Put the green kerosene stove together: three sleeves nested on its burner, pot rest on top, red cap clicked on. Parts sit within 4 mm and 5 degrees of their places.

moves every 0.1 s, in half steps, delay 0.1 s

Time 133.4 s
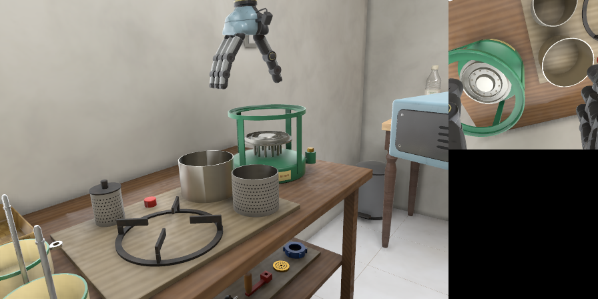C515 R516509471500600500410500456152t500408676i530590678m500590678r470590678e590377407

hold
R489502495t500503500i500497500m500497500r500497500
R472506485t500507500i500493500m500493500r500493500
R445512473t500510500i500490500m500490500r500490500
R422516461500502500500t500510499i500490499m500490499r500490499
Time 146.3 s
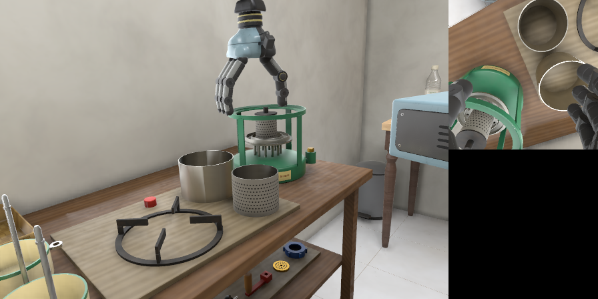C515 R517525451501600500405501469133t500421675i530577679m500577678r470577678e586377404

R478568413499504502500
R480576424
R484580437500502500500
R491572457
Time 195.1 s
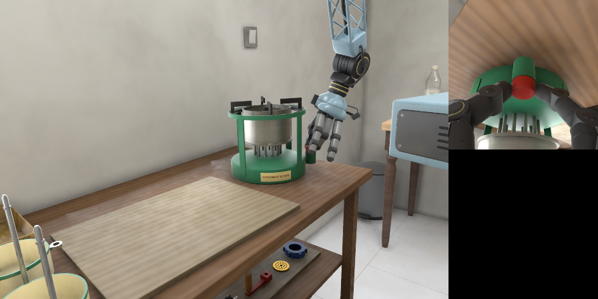C515 R568568504458591499501500400026t500474676i530603673m500524678r470600674e569411443

Ri500495502r500496502
Ri500494503
Ri500494503
Rt500505498i500497501m500491497
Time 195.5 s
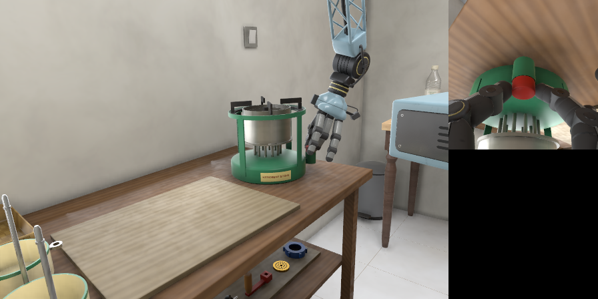C515 R568568504458591499501500400026t500474676i530598675m500524678r470595676e569411443

Rt500502499i500501499m500497499r500501500
R500500500t500499500i500504498m500501500
hold
Rt500499500
Rt500499500m500501500
R501498498t500497500m500503500
R503482500t500493500i500509495m500507500r500509495
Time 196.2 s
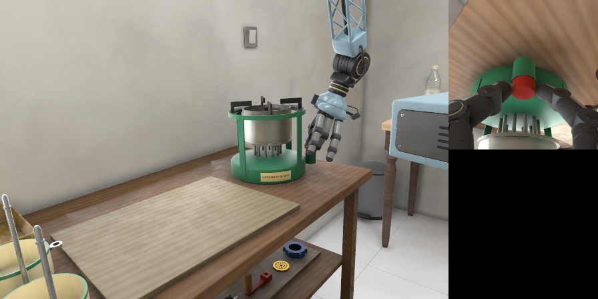C515 R568568504458591499501500400031t500472676i530599674m500527679r470596676e569411443

R506462499t500490500i500516491m500509500r500516491
R517436500t500489500i500518488m500510500r500517490
R532418500t500488500i500515489m500510500r500516489
R543408501t500489500i500510492m500510500r500513490e525448459
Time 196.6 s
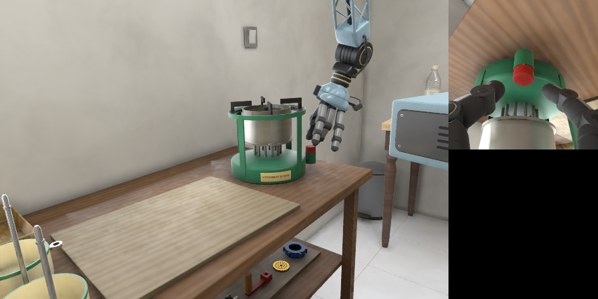C515 R570559504458591500501500400051t500462676i530615664m500537679r470612667e571406439

R549408500t500492500i500506495r500510492
R549412500i500503497r500506495
R546418501r500503497
R536436501r500502498
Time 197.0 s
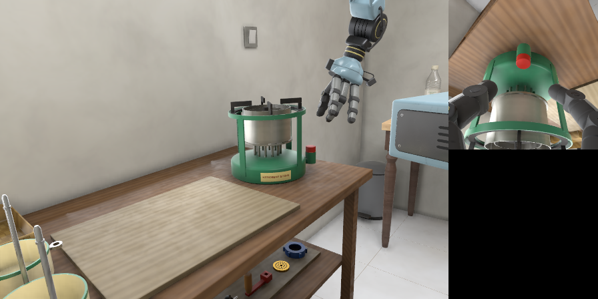C515 R580540504458591500501500400068t500453676i530623658m500545679r470623658e577395430

R524456500i500501499
R512480501
R504494501
R500500500
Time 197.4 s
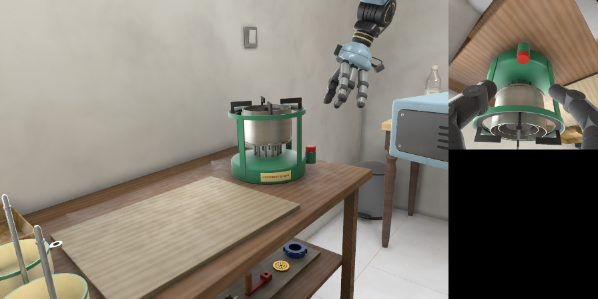C515 R585532504458591500501500400068t500453676i530624657m500545679r470624657e581390426

hold
hold
hold
hold
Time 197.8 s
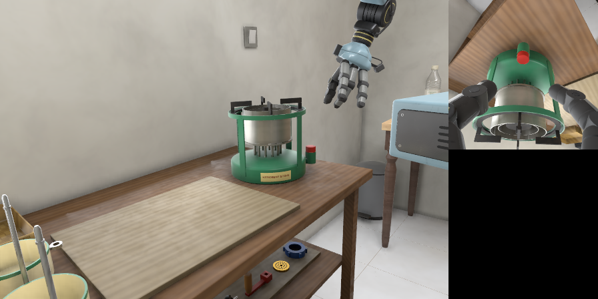C515 R585532504458591499501500400068t500453676i530624657m500545679r470624657e581390426

hold
hold
hold
hold
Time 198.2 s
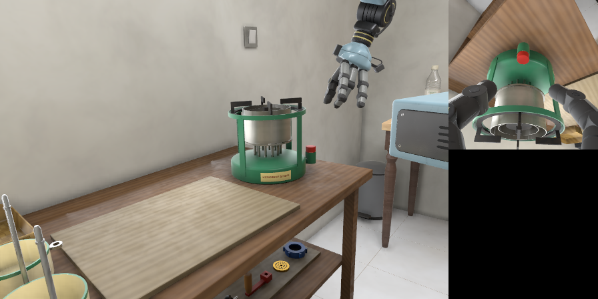C515 R585532504458591499501500400068t500453676i530624657m500545679r470624657e581390426

done
